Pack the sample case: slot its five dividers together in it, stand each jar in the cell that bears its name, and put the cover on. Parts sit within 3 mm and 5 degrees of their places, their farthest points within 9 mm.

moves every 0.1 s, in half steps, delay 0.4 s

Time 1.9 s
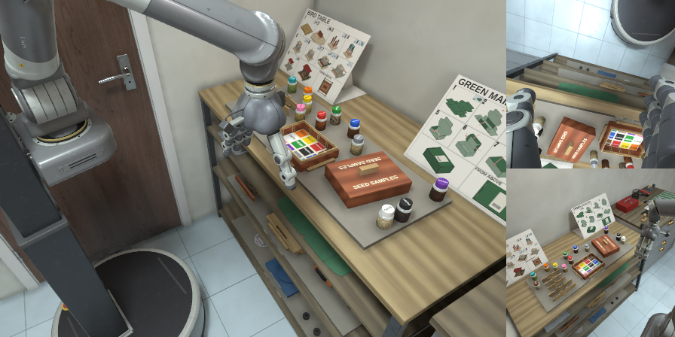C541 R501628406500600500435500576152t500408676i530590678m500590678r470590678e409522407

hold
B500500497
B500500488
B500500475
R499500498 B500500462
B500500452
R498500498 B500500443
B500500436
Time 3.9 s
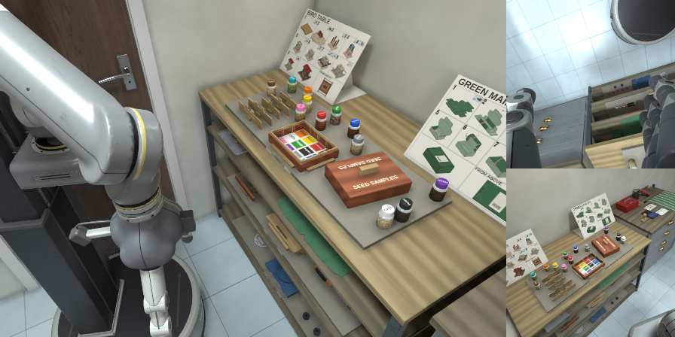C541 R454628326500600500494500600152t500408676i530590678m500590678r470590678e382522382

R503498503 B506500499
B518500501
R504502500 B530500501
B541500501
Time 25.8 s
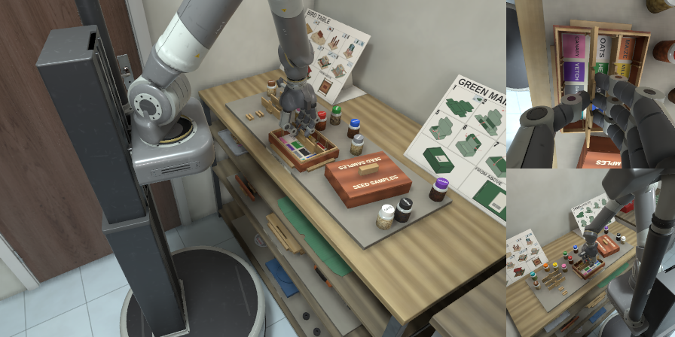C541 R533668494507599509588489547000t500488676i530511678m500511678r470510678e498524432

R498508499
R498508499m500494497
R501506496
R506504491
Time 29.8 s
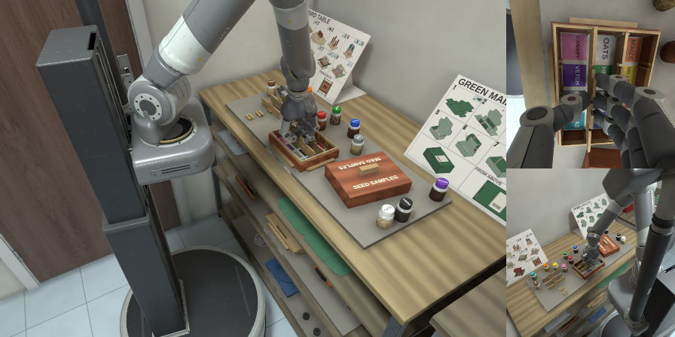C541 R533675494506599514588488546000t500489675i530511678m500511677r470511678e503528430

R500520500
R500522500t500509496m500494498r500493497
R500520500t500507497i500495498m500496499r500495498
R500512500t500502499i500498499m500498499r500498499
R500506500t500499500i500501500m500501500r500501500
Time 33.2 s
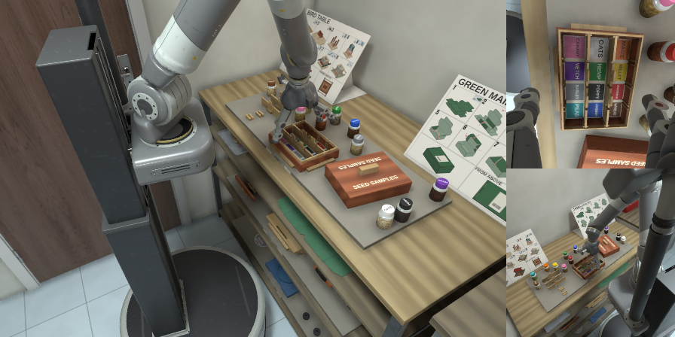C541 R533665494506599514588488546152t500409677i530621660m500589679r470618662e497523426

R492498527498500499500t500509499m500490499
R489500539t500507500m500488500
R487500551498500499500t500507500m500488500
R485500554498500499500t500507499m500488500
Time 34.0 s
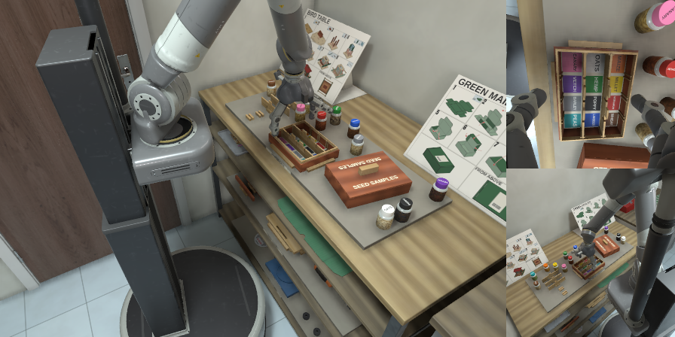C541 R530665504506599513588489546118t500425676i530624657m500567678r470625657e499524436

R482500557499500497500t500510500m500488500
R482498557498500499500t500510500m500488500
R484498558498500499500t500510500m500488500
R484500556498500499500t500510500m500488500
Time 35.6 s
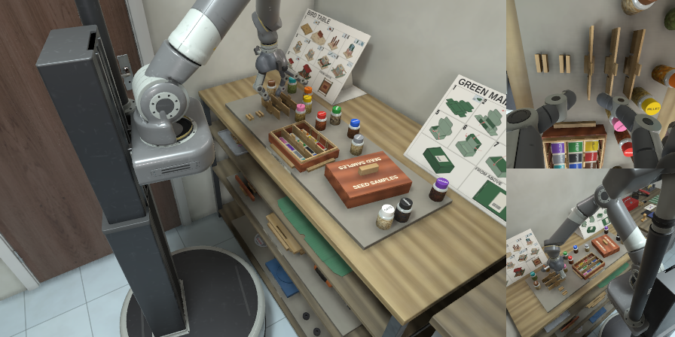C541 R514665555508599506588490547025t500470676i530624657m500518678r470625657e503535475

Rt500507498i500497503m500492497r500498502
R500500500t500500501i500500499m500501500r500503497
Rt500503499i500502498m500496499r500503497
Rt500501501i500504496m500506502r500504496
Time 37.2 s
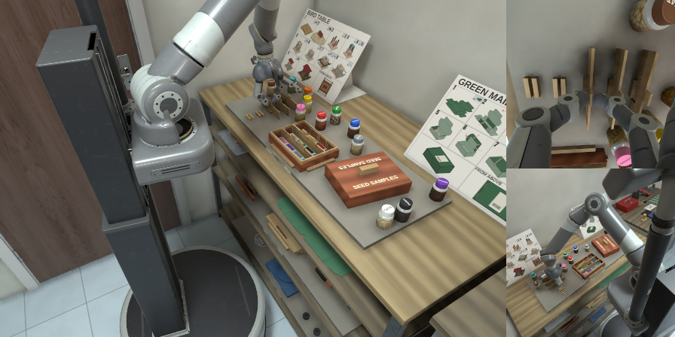C541 R512678560509599505587490548005t500485676i530620661m500513678r470624658e506543483

Rt500509495i500498502m500485492r500493506
R500490500t500510495i500494504m500484492r500490508
R500474500t500511495i500493505m500484493r500491507
R500452500i500493505r500492506
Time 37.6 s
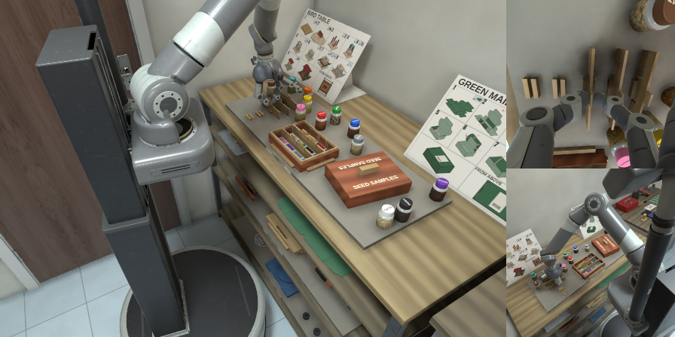C541 R512678560509599505587490548001t500487676i530620661m500511678r470625657e506543483

R501434498i500492505r500492505
R503428493500496500500i500492505r500492505
R508434480500488500500i500493504r500492505
R513452462499470502500i500493504r500492505
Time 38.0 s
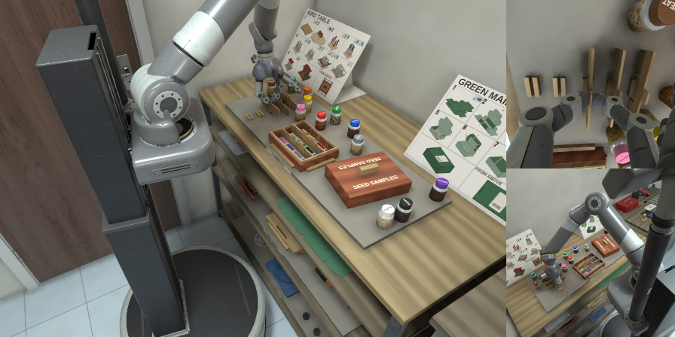C541 R512674560509599505587490548000t500488675i530613666m500510677r470615665e504540480

R522474444499450502500e517486429
R527490431501440503500i500495503r500495502
R529498426500436504500
R529500426499434502500i500497501r500498501
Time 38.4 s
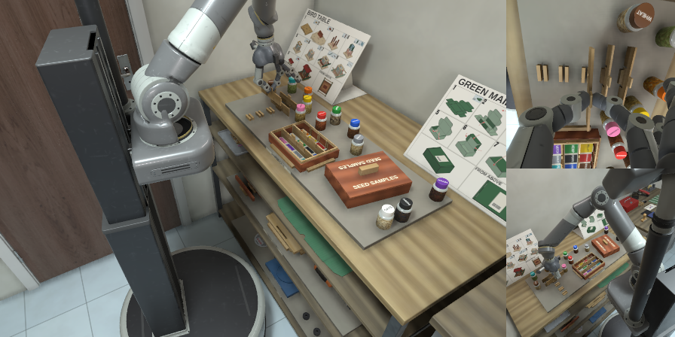C541 R514659557509599506584489554000t500488675i530604672m500510677r470605671e501532471

R529502426499436502500i500499500r500496502
R530502424499436504500
R530500424499436504500i500498501r500497501e523518419
R529500426501436503500
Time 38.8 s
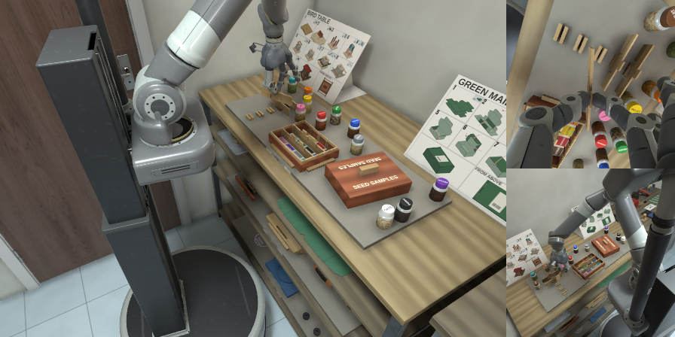C541 R519657542504599510550490586000t500488675i530599675m500510677r470599675e506531453

R529500426499436502500
R528504429499436502500
R525512437499438502500
R519522452499454502500
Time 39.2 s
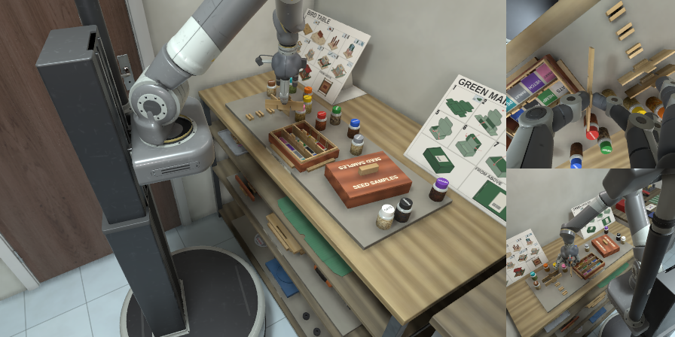C541 R526657525497599510503490599000t500488675i530597676m500510677r470595676e510534435

R510532474497478501500
R504528491
R501512498
hold
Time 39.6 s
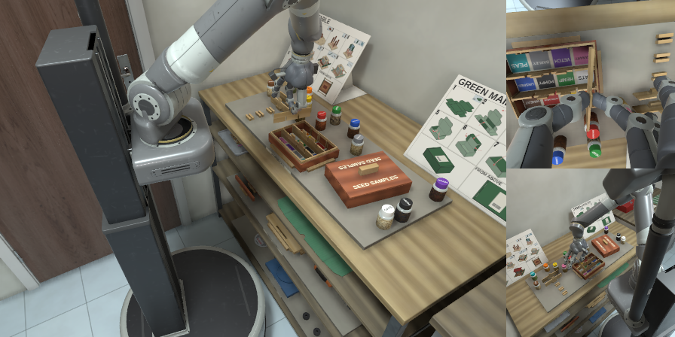C541 R531659510491599508458489590000t500488675i530596676m500510677r470595676e513538423

hold
hold
hold
R500510500e508510497
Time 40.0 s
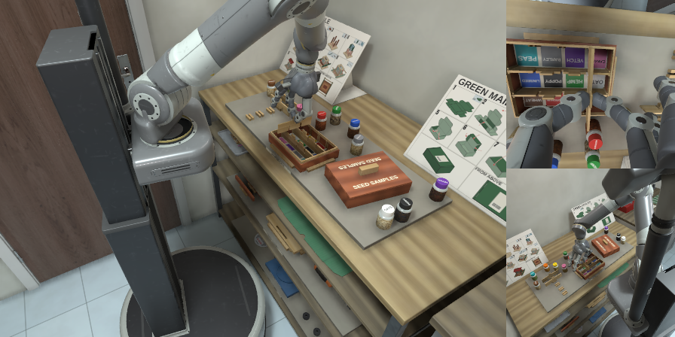C541 R532663507491599506453490588000t500488675i530596676m500510677r470595676e514540424

R499520497
R501520498
R500512500
R503506503
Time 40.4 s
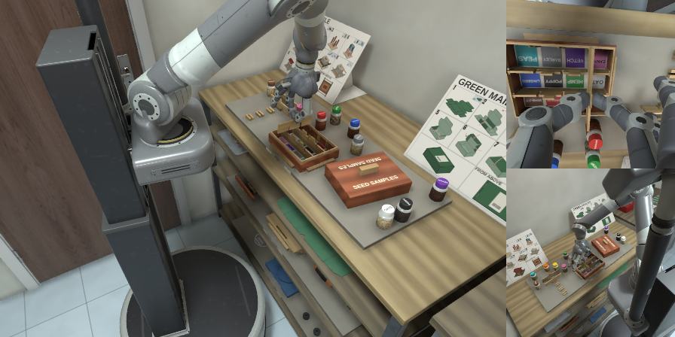C541 R532663507491599506453490588000t500488675i530596676m500510677r470595676e515541424

R509504504
R506506502501500496500
R498510499503500493500
R494514498503500493500
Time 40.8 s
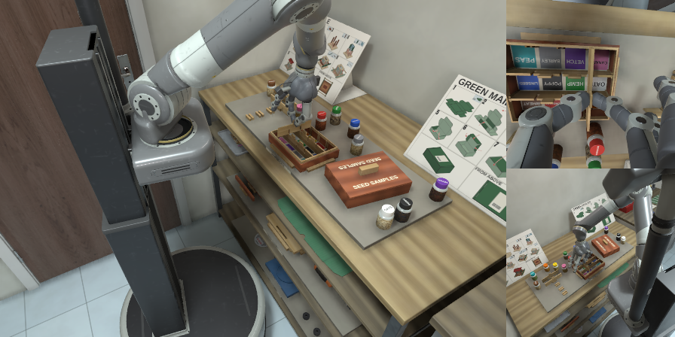C541 R532667507491599506453490588000t500488675i530596676m500510677r470595676e517543425

R495520496504500495500
R499524497
R498524499
R499518502
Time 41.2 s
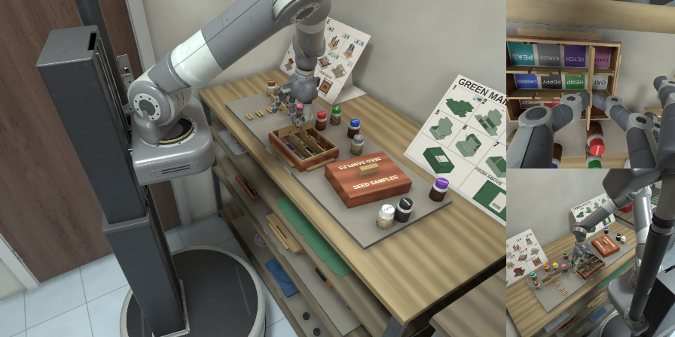C541 R533669508494600508453490588000t500488675i530596676m500510677r470595676e516542425

R500508500
hold
hold
R500508500497500501500
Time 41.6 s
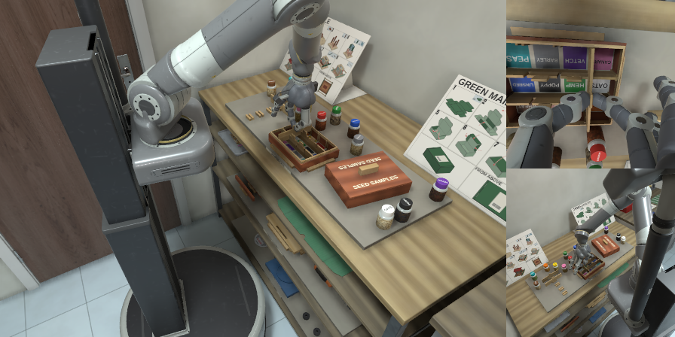C541 R532673507495599509453490587000t500488675i530596676m500510677r470595676e517543426

R500512500
R498514499499500502500
R498514499499500502500t500507497i500499500m500488495
Rt500503499m500496498
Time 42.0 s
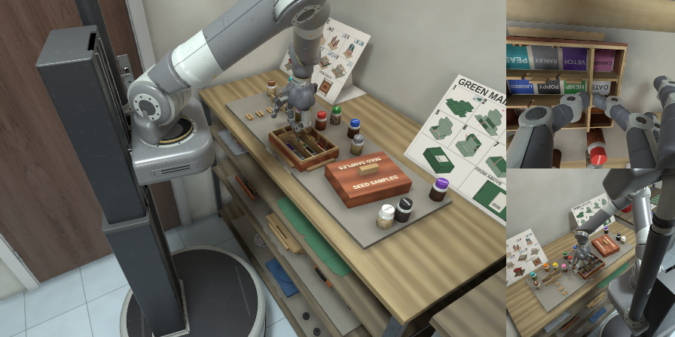C541 R532674507495599509453490588000t500488675i530596676m500510677r470595676e518544426

R500506500t500499500i500501500m500501500
Rt500498500i500501500m500502500
Rt500496500m500503500
Rt500495500m500503500
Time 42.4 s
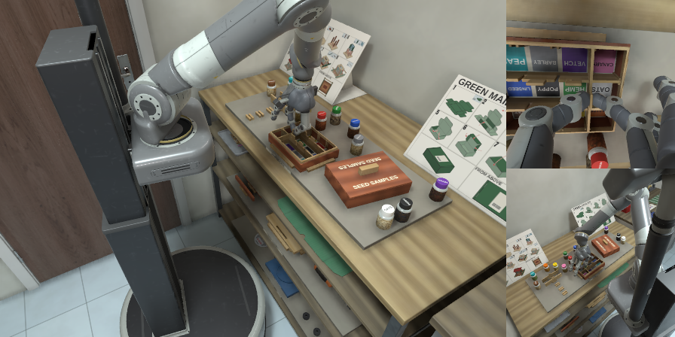C541 R532676507494600508453490588000t500488675i530595676m500510677r470595676e519545427

Rm500503500
Rt500497500i500513493m500503500r500513493
Rt500498500i500517490r500517491
Rt500503501i500526482m500497501r500527482
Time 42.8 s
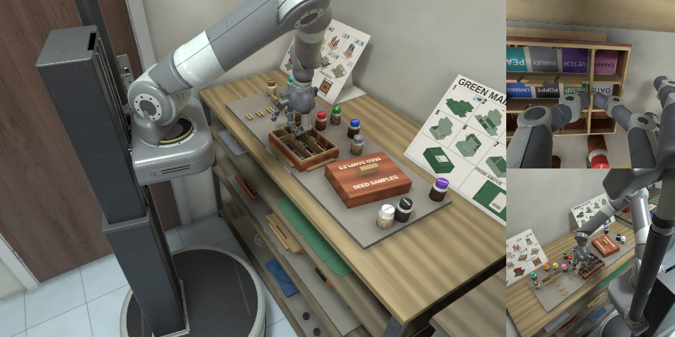C541 R532677507494600508453490588004t500485675i530596676m500513677r470595676e519546427

hold
Rm500496500
Rt500505500m500494500
Rt500505500m500494500
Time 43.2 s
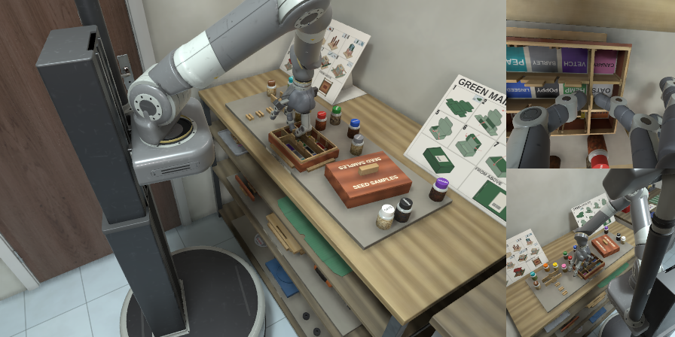C541 R532677507494600508453490588011t500482675i530609669m500516678r470608669e519546427

Rt500506500i500501499
Rt500508496i500498502m500488494r500498502
Rt500515492i500493506m500476486r500493506
Rt500521488m500466479
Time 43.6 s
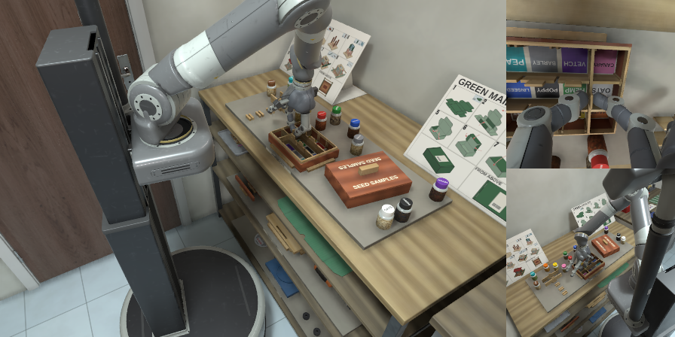C541 R532677507494600508453490588001t500486676i530624658m500511679r470624657e519546427

Ri500492506m500468481r500492506
Rt500521489i500492506m500467481r500492506
R498504499i500492506r500492506
R498508499i500492505r500492505
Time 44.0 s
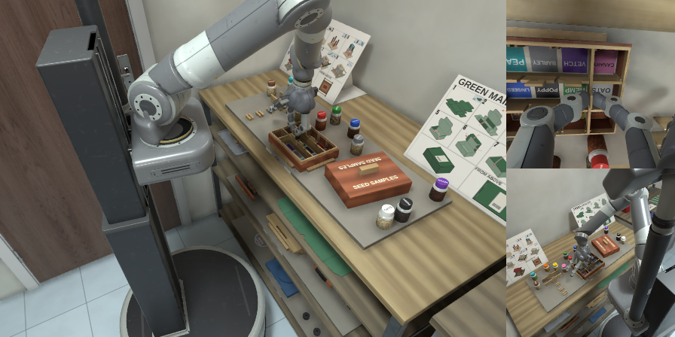C541 R532677507494600508453490588000t500489675i530619662m500509678r470619662e519546427

R500508500i500492505r500492505
R500510500i500493504r500492505
R500510500i500492504r500492505
hold
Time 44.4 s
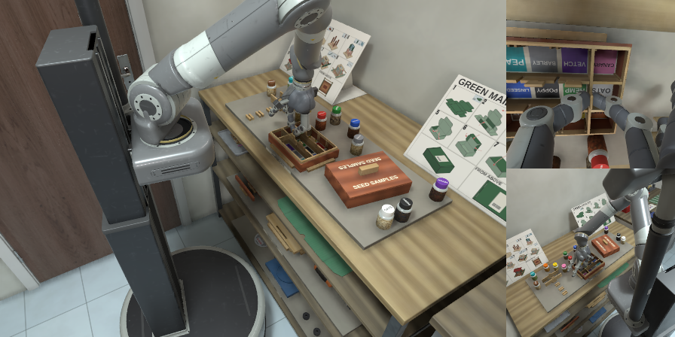C541 R532678507494600508453490588000t500489675i530611668m500509678r470611668e520546428

Ri500494503
Ri500494503
Rt500515493i500497502m500474487
Rt500505498i500501499m500491496
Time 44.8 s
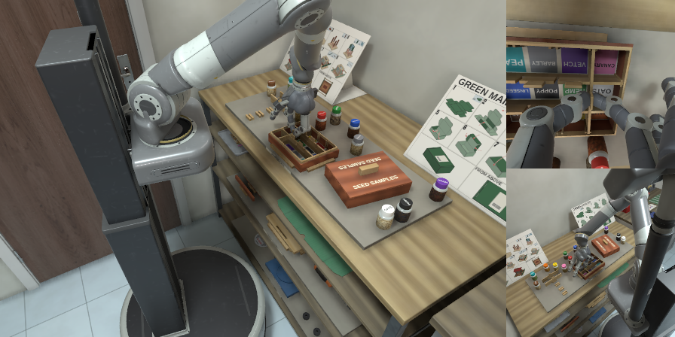C541 R532678507494600508453490588000t500489675i530600674m500509678r470600674e520546428

R500506500t500499500i500504498m500501500r500501500
Rt500498500i500503498m500502500
R499504502t500497500m500502500
R499500502t500496500m500503500r500499500
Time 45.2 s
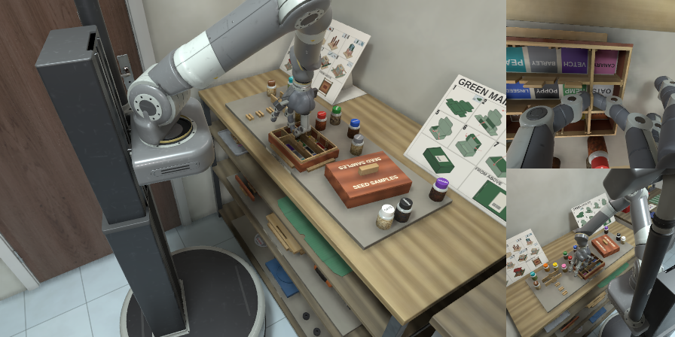C541 R532678507494600508453490588000t500489675i530597676m500510678r470599675e520546428

R500498500t500493500i500513493m500505500r500508495
Ri500519489r500518488
Rt500496501i500518488r500517488
R500496500i500512491r500514489
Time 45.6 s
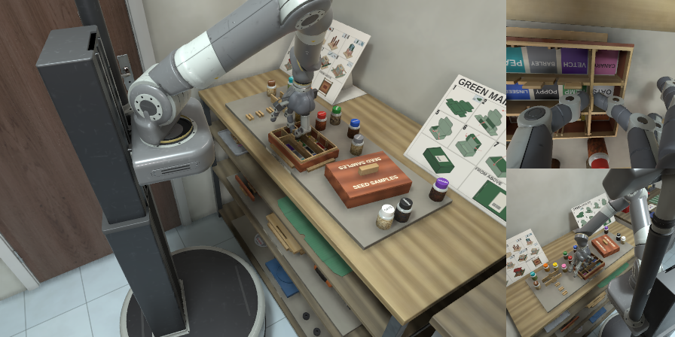C541 R532679507494600508453490588004t500486675i530599674m500513678r470600675e520547428

R500482500i500508493r500509492
R499466502r500510491
R500450511500494500500i500502498e487484490
R501442526500486500500i500504496r500505496
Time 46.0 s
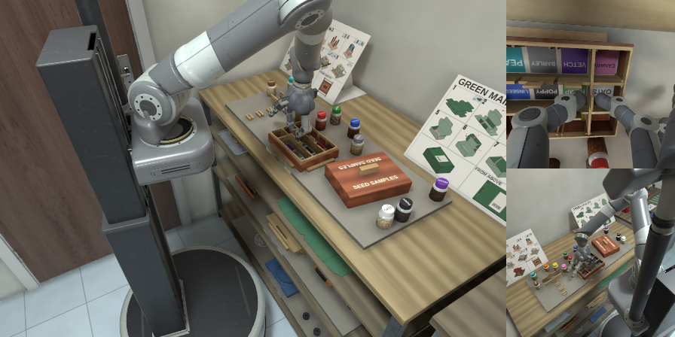C541 R532678507494600508453490588014t500480676i530619662m500517678r470615665e520546428

R500458549499466502500r500505496
R499480573499446502500r500505496
R501494586500438500500i500505496r500502498
R502498589503438499500
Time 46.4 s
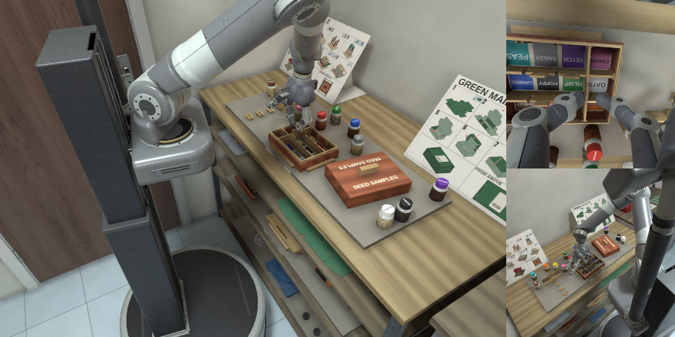C541 R532666511494600507445490583014t500480676i530621660m500517678r470621660e517542426

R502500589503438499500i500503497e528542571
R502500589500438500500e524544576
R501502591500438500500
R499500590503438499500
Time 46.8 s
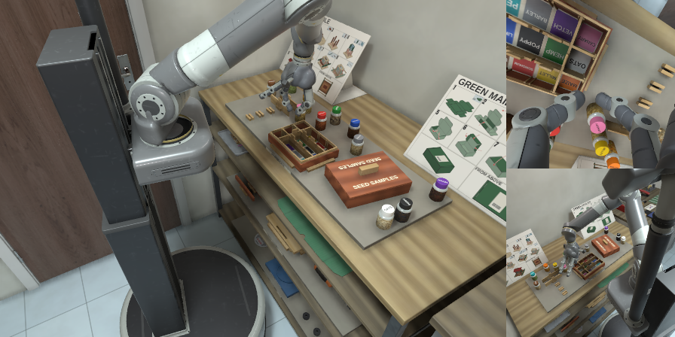C541 R532665530490599504413490549014t500480676i530625657m500517678r470624657e522549440

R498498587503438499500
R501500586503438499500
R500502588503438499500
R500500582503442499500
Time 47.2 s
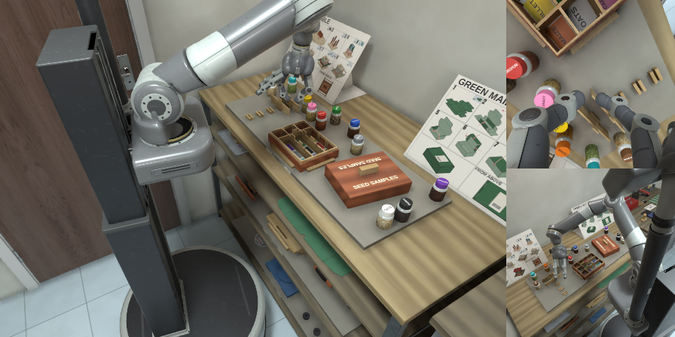C541 R532665550489599499401489503014t500480676i530625656m500517678r470624657e526558458

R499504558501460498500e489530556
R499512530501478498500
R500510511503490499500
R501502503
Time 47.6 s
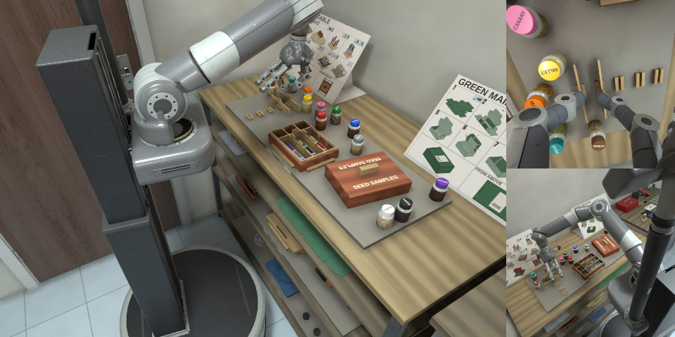C541 R532665569490599495409489459014t500480676i530625656m500517678r470624657e523565477

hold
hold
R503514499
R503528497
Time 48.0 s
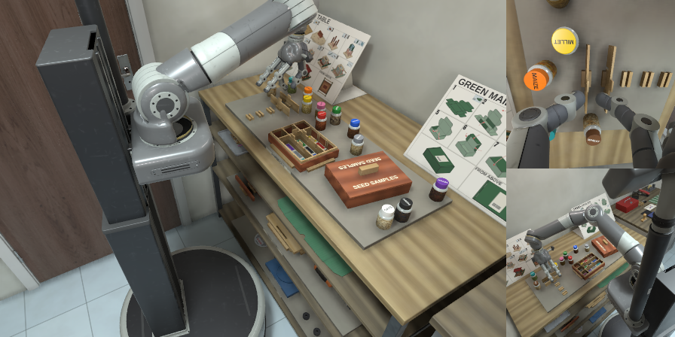C541 R532667571491599495412490453014t500480676i530625656m500517678r470624657e523569481

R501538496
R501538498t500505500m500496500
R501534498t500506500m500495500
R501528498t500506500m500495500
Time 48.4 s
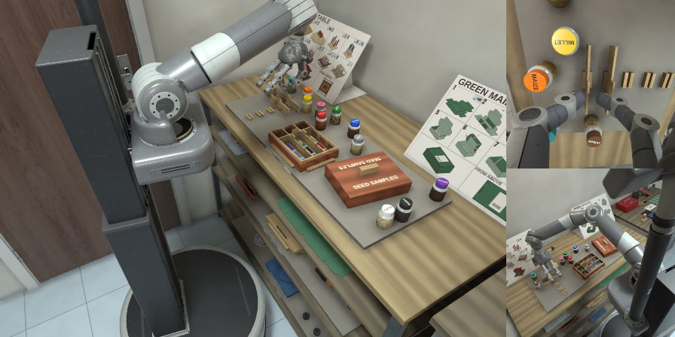C541 R533671571491599496412490453014t500480676i530625656m500517678r470624657e523570481

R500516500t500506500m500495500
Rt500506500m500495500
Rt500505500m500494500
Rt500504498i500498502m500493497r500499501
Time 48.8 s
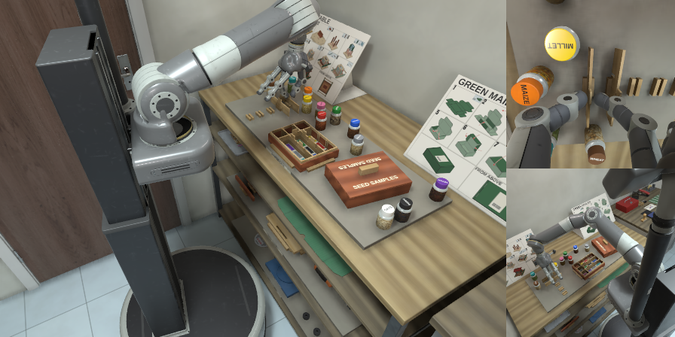C541 R533678570491599495412490453004t500485676i530625656m500513678r470624657e524574482

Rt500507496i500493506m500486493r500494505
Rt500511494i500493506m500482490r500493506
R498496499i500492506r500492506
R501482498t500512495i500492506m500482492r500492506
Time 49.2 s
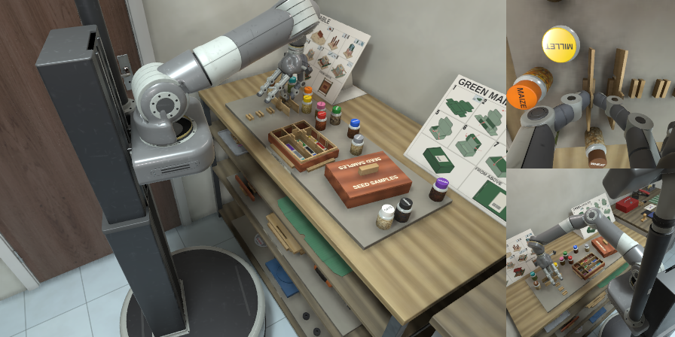C541 R533678571491599496412490453000t500488677i530624657m500511679r470624658e524574482

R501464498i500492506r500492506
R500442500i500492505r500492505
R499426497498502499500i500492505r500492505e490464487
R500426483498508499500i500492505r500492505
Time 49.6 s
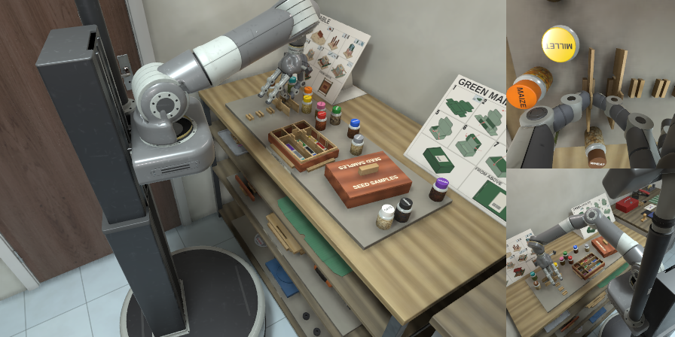C541 R533675571491599496412490453000t500488676i530614665m500510678r470614665e524573482

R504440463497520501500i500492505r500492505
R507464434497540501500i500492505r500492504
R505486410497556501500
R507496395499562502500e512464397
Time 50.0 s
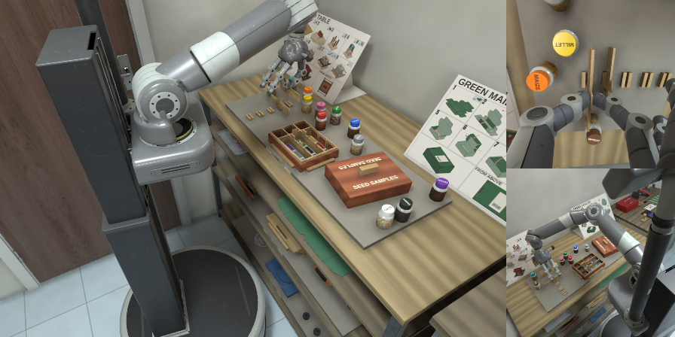C541 R533662569491600496411490456000t500488676i530606671m500510678r470606671e522565479

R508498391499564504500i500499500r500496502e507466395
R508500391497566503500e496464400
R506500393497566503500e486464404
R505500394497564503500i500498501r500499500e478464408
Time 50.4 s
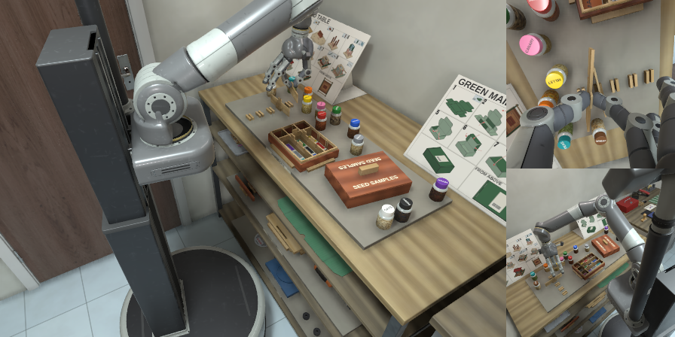C541 R534657551490599498401490493000t500488676i530598675m500510678r470598675e524555460

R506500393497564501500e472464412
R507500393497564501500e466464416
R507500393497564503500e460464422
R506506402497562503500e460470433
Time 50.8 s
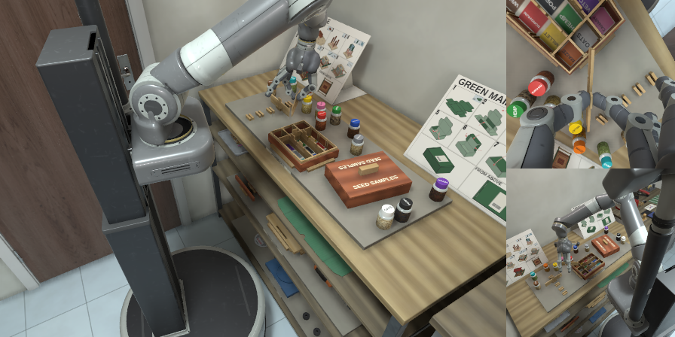C541 R536657527489599503410488542000t500488676i530598675m500510678r470594677e521547438

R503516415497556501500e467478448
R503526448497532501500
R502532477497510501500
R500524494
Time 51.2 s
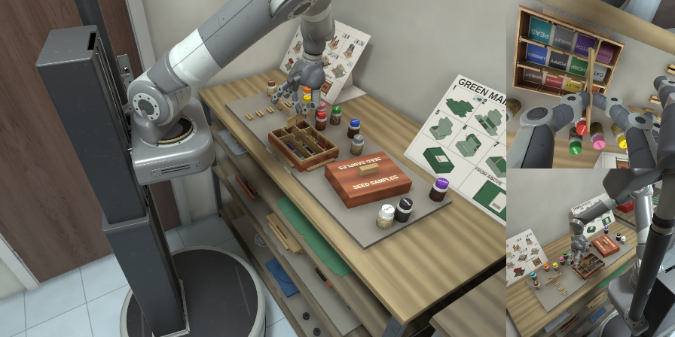C541 R537658504490599507441489580000t500488676i530596676m500510678r470594676e512539420

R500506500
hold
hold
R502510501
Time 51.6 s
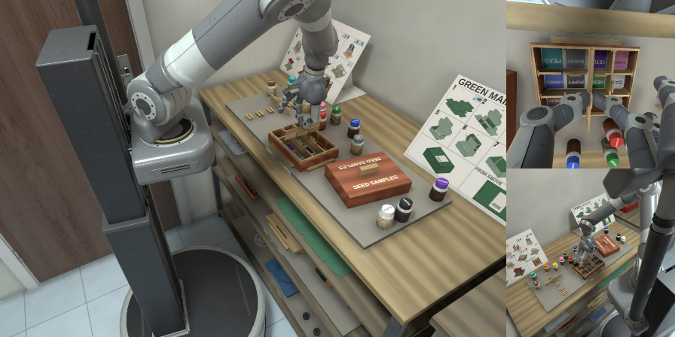C541 R537663496490599507454489588000t500488676i530596676m500510678r470594676e511539417

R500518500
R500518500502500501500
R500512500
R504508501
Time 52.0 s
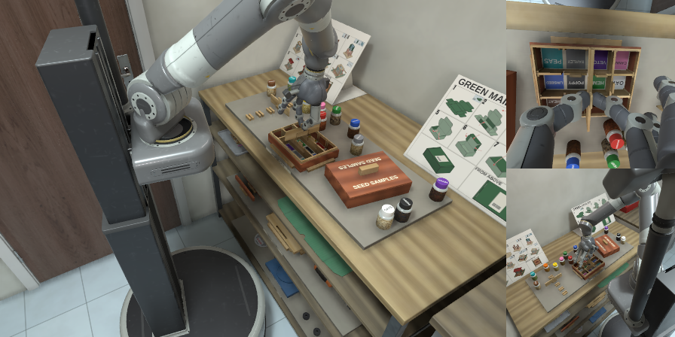C541 R538664496490599507454490588000t500488676i530596676m500510678r470594676e512539417

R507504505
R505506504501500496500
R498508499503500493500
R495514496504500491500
